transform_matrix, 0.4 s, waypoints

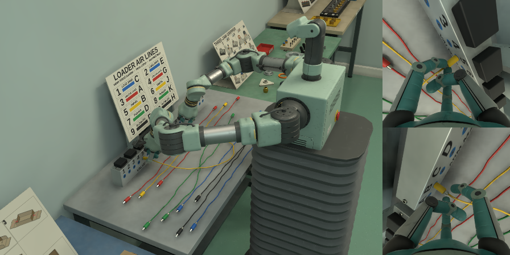R 625 -67 53, 36 0 -93, -93 -1 -36, 28, tips 0 28 102, 17 9 146, -17 9 147. L 626 212 52, 36 0 -93, 93 0 36, 15, tips 0 -28 103, 9 -1 143, -9 -2 144. Base. Camera -313 1406 1160, 44 -72 -54, -87 -49 -5
right matrix: 0.005 -0.931 0.364 0.625 -1.000 -0.005 -0.001 -0.067 0.003 -0.364 -0.931 0.053; gripper: 0.028; thumb: 0.000 0.028 0.102; index: 0.017 0.009 0.146; middle: -0.017 0.009 0.147
left matrix: -0.002 0.933 0.361 0.626 1.000 0.002 0.002 0.212 0.001 0.361 -0.933 0.052; gripper: 0.015; thumb: 0.000 -0.028 0.103; index: 0.009 -0.001 0.143; middle: -0.009 -0.002 0.144
base: 0.000 0.000 0.000

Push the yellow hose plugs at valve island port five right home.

right matrix: 0.006 -0.927 0.374 0.625 -1.000 -0.007 -0.001 -0.067 0.003 -0.374 -0.927 0.052; index: 0.017 0.009 0.145; middle: -0.016 0.009 0.147
left matrix: -0.001 0.931 0.366 0.625 1.000 0.001 0.001 0.211 0.001 0.366 -0.931 0.053; gripper: 0.027; thumb: 0.000 -0.028 0.102; index: 0.017 -0.006 0.142; middle: -0.017 -0.006 0.143
